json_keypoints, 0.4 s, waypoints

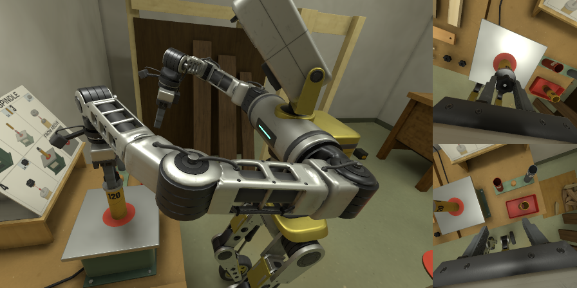R 396 -242 361, 28 -1 -96, -6 -100 0, 72. L 515 -9 305, 0 0 -100, 15 -99 0, 36. Base. Camera 375 458 695, -23 -82 -52, -97 21 10
{"right": {"points": [362.7, -240.1, 475.8, 399.1, -195.7, 360.8, 393.4, -287.6, 360.4]}, "left": {"points": [515.4, -8.6, 425.2, 519.2, -36.7, 305.3, 511.1, 18.6, 305.1]}, "base": [0.0, 0.0, 0.000]}

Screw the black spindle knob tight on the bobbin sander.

{"left": {"points": [514.8, -8.3, 425.1, 500.2, -25.6, 305.2, 530.0, 7.9, 305.1]}, "base": [-0.1, 0.0, 0.000]}
